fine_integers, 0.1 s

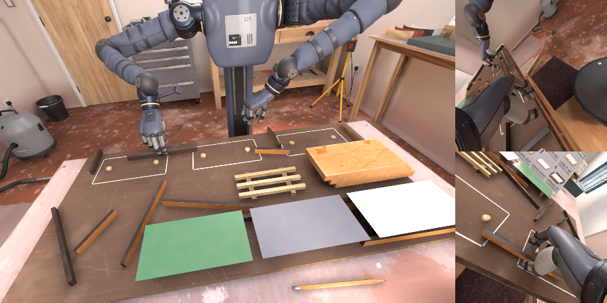R 472 -316 47, 0 1 -100, 100 9 0, 26, tips 15 26 125, 23 67 126, 7 68 125, -10 40 66, -22 39 59. L 363 24 64, 0 0 -100, 7 100 0, 22, tips 15 -28 124, 24 -65 125, 6 -66 125, -10 -40 66, -21 -39 59. Base. Camera 1061 -86 482, -78 -1 -63, 4 100 -6
47176,-31580,4659,-21180,-23123,-37,2646,1483,2614,12461,2344,6735,12560,666,6783,12507,-1022,4028,6599,-2167,3857,5920,36347,2363,6418,1027,31393,65,2239,1465,-2804,12401,2370,-6526,12478,597,-6560,12525,-972,-3990,6590,-2120,-3901,5933,0,0,0

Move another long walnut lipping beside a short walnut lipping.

47054,-31621,3480,-21203,-23151,-54,1791,1526,3158,12458,2343,6143,12558,666,6329,12504,-1023,4028,6605,-2115,3896,5845,36366,2357,6413,1028,31394,67,2265,1481,-2834,12404,2371,-6450,12484,594,-6566,12522,-977,-3986,6556,-2092,-3899,5927,8,0,-1
